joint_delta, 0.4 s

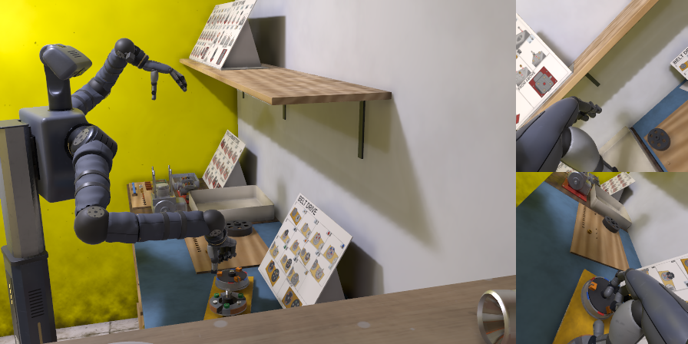R joints -46 56 38 103 101 -63 -65, 325 -476 906, 3 5 -100, 70 71 6, 23, tips 16 21 107, 17 74 107, 6 44 74, -10 40 66, -21 39 59. L joints 110 36 -60 113 80 -92 48, 468 72 1374, 25 -6 -97, -85 46 -25, 96, tips 15 12 123, 21 -106 124, 4 -106 125, -13 -107 122, -28 -104 102. Torso joints 769. Camera -461 -1789 1609, 56 79 -26, 81 -58 -1

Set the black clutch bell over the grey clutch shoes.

R642593287558439632666501t500499499i500500500m500500501r500500500l500501500 L498501499501499501500500
